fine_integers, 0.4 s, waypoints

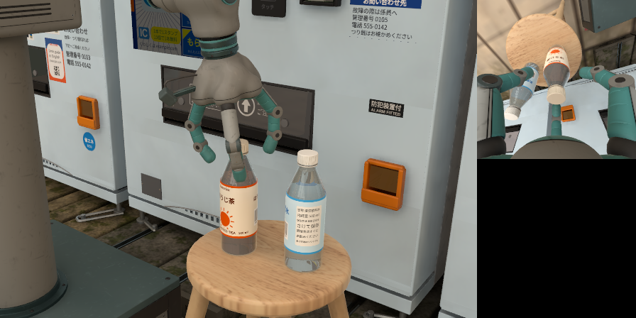R 217 -413 225, 17 -8 -98, 78 62 8, 100, tips 0 -60 179, 52 30 178, -52 30 178. Camera -498 -971 553, 74 58 -35, 62 -79 0
21723,-41256,22467,12926,26604,58,10007,0,-6009,17856,5204,2984,17848,-5153,2960,17841

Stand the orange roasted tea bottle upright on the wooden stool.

19702,-40298,28467,12923,26614,125,10034,0,-6042,17850,5220,3022,17851,-5217,2993,17835
